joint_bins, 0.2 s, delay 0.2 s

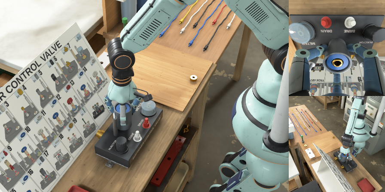R joints -34 32 104 -4 39 -22, 405 284 100, 0 1 -100, 51 86 1, 55, tips 0 -35 147, 31 18 147, -30 18 147. Torso joints 309. Base. Camera -49 1047 1067, 31 -63 -71, -89 -45 1

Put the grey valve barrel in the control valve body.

127 119 126 129 139 127 123 128 126 128 129 129 128 127 129 128 128 128 128 128
